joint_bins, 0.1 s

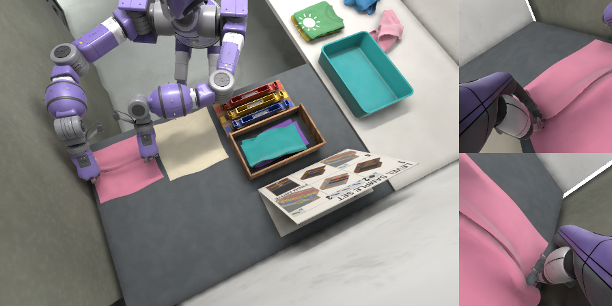R joints 130 48 -84 71 77 -59 -6, 723 -305 18, 11 -24 -97, 89 45 -1, 0, tips 8 52 122, 19 39 121, 6 49 67, -10 43 55. L joints 131 -2 -86 72 54 -89 95, 635 -123 17, 3 -14 -99, -95 -32 1, 0, tips 18 -47 122, 20 -61 124, 7 -45 63, -10 -43 56. Torso joints 208. Base. Camera 915 175 933, -32 2 -95, -4 100 4

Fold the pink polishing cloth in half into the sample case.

129 128 128 128 128 127 128 0 128 128 128 128 128 128 128 128 128 128 128 128 129 128 129 128 128 127 128 0 128 128 128 128 128 128 128 128 128 128 128 128 128 128 128 128
